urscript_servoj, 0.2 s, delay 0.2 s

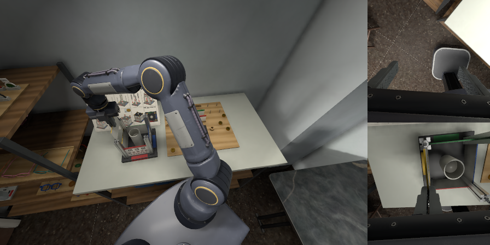R joints -19 44 3 72 -22 72 61, 545 -68 1082, 0 0 -100, -52 -85 0, 2. L joints 5 9 -1 90 -20 79 -2, 423 332 1173, 0 0 -100, 0 -100 0, 110. Torso joints 595. Base. Head -42 52. Camera 29 -50 1602, 45 -41 -79, -67 -74 0
servoj([-0.3299, 0.7667, 0.0463, 1.2650, -0.3779, 1.2562, 1.0583]) # right
rq_move(250) # right
servoj([0.0799, 0.1643, -0.0219, 1.5771, -0.3508, 1.3756, -0.0370]) # left
rq_move(0) # left
set_torso([0.595])
set_base([0.000, 0.000, 0.0000])
set_head([-0.7365, 0.9070])

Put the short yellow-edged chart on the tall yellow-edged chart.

servoj([-0.3164, 0.7950, 0.0373, 1.3043, -0.3847, 1.1865, 1.0641]) # right
rq_move(255) # right
set_base([0.000, 0.000, -0.0001])
